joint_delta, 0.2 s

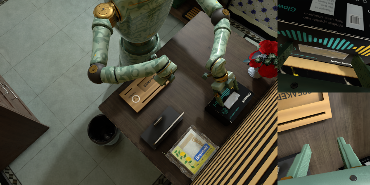R joints 103 41 -75 102 137 -112 87, 526 -144 913, -5 25 -97, -20 94 26, 50. L joints 93 7 -74 62 63 -94 94, 758 69 855, 63 13 -76, -21 98 0, 110. Torso joints 179. Base. Camera 850 -460 1857, -34 15 -93, 55 83 -6

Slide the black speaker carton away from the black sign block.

R502499500499501499501500 L476575516645575401575501 B500500500
